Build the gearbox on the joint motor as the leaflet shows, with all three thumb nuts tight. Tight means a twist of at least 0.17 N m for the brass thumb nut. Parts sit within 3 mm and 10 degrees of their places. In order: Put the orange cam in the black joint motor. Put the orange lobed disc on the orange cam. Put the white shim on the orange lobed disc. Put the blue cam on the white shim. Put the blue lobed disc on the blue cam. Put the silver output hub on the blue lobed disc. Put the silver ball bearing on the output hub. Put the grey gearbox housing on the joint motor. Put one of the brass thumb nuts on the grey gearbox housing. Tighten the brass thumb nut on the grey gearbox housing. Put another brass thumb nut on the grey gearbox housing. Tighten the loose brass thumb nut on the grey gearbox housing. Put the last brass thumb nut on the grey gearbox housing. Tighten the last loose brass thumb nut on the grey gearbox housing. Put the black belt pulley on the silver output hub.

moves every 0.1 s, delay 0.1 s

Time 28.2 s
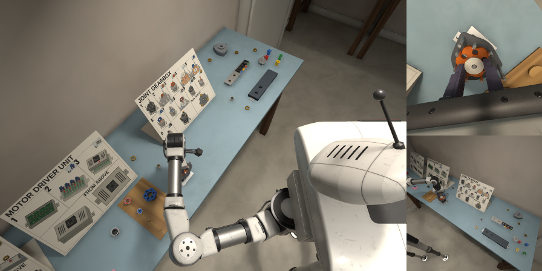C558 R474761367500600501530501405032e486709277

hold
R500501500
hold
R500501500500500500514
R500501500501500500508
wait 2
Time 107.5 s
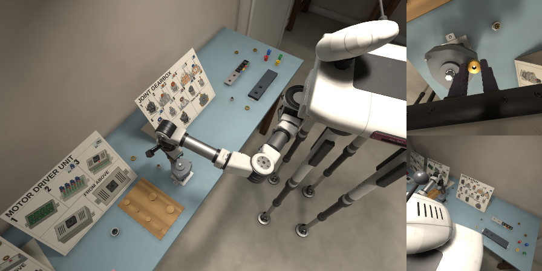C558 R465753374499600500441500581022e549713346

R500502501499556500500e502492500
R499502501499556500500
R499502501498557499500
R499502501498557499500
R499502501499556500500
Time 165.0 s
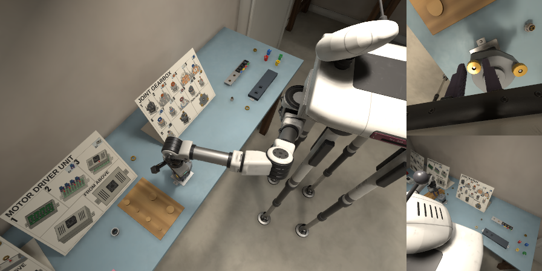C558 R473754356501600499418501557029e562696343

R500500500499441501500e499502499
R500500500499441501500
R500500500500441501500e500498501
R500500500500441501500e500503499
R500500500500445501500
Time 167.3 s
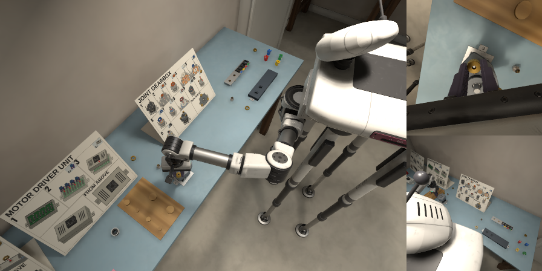C558 R474754356501600499402501517022e562701342

R499500499500559499500
R499500500500559499500
R499500500500559499500
R499500500500559499500
R499500500499559499500
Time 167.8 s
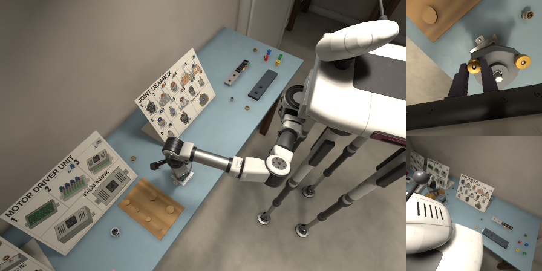C558 R474754356501600499456501590022e561706340

R498500500499559499500
R498500500500559499500
R499500500500559499500
R499500501500559500500
R499500501500559500500
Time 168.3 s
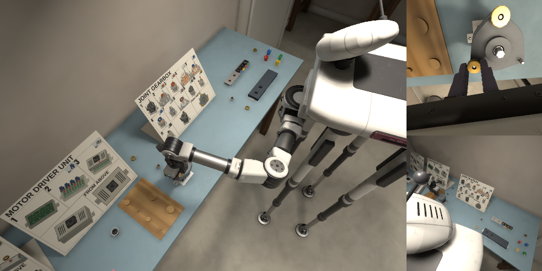C558 R474754356502600499563500578021e560709340

R499500501501560499500
R499500501501560499500
R499500501501559499500
R499500501500559499500e501495501
R499500501500559499500
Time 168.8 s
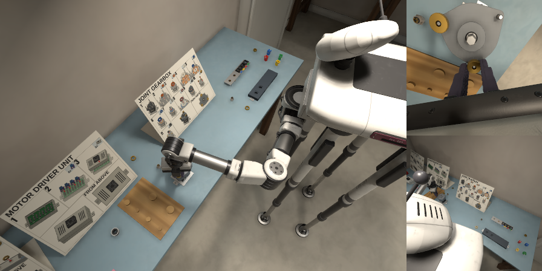C558 R473754356501600499600499496022e560711340

R500500501500559499500
R500499501500559498500
R500499501500559498500
R500499501500556498515
R500499501500536499507
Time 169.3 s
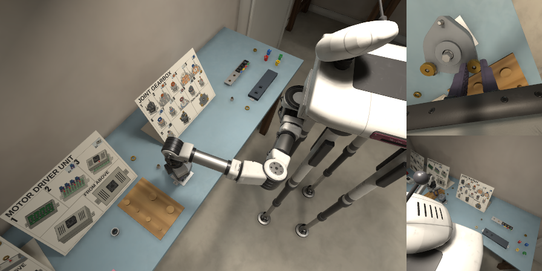C558 R473754356501600499538499407022e559712340

R500499500500515500500
hold
hold
hold
R500501500500496499500
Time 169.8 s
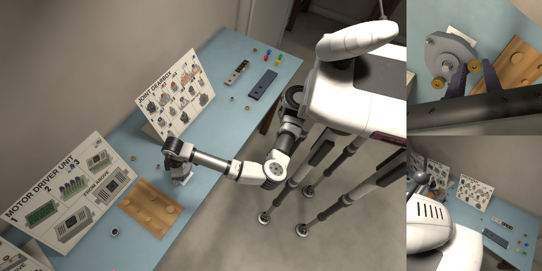C558 R473754356501600499516499401029e559712340

R500501500500477500500
R500500500500455501500
R500500500500443501500
R500500500500441500500
R500500500500441500500
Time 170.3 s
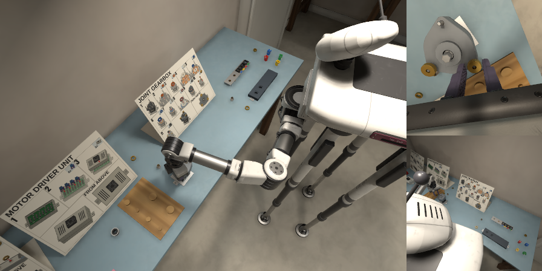C558 R473754356501600499570499429029e560710340

R500500500500441501500
R500500500499441501500
R500500500500441501500
R500500500500441501500
R500500500500441501500
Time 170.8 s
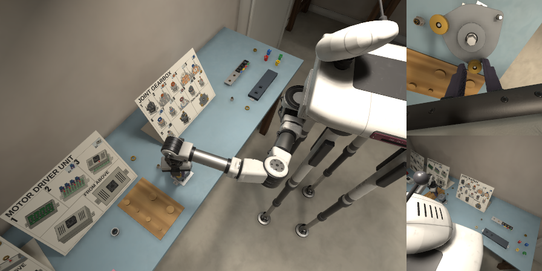C558 R473754356501600499597499525029e560707340

R500499500500441501500
R500500500500441501500
R500500500500441501500
R500500500500441501500
R500500500500441501500
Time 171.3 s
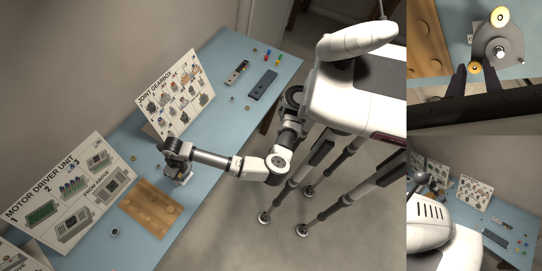C558 R473754356501600499528500596029e561703341

R500500500500441501500
R500500500500441501500
R500500500500441500500
R500500500500441500500
R500500500500441501500
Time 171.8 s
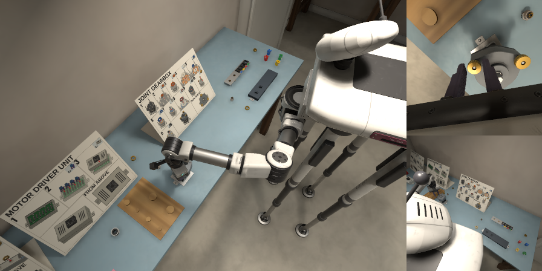C558 R473754356501600499439501579029e561699342

R500499500499441501500e501496501
R500500500499441501500e500502499
R500500500500442501500
R500501500500441501500e500500500
R500500500500441501500e499502500
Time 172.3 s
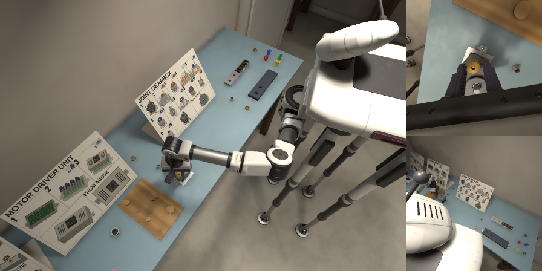C558 R473754356501600499401501488029e562696343

R500500501500445501500
R500500500500464500500
hold
hold
R500500500500500500486
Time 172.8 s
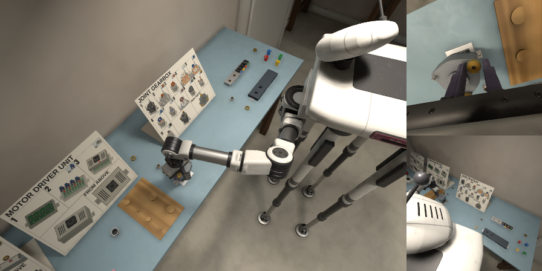C558 R473754356501600499434500425029e561695344

hold
hold
hold
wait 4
R500500500500500500490
R500500500500504500500
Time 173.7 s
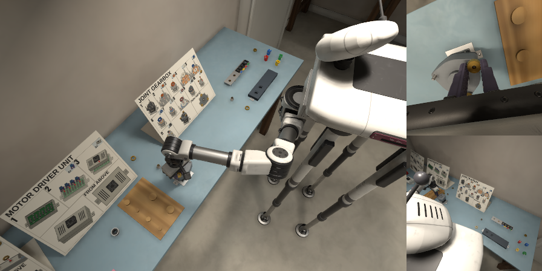C558 R473754356502600499434500425022e562695344

R500500500500523500500
R500500500500544499500
R500500500500556499500
R500500499501559499500
R500500499501559499500
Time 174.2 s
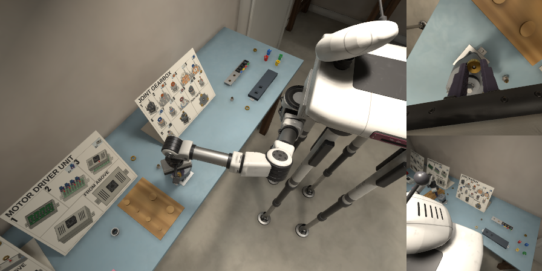C558 R473754356501600498403501476022e562698343

R499500499500559499500
R499500500500559499500
R499500500500559499500
R499500500500559499500
R499500499500559499500
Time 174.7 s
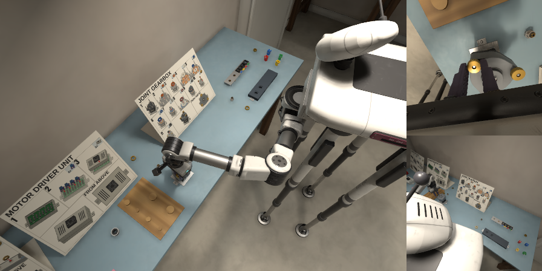C558 R474754356501600500430501572022e561703341

R499500500500559499500
R499500500499559499500
R498500500500559500500
R498500500500559500500
R499500500500559500500
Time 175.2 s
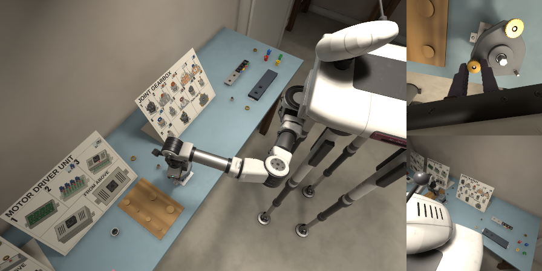C558 R474754356502600499536500593022e560707340

R499500500500559499500
R499500501500559499500
R499500501501559499500
R499500501501560499500
R499500501501560499500
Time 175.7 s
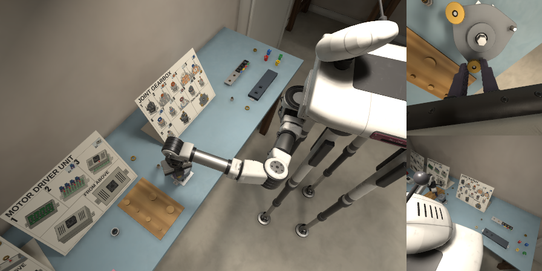C558 R474754356501600499599499516022e560710340

R499500501500559499500e499497501
R499500501500559498500
R500499501500559498500
R500499501500559498500
R500499501500559499500
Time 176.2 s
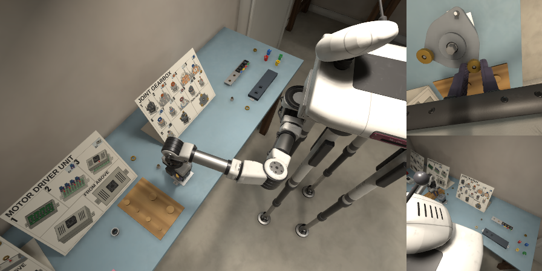C558 R473754356501600499564499423022e560711340

R500499501500555499515
R500499501500536499507
R500499500500515499500
hold
R500500500
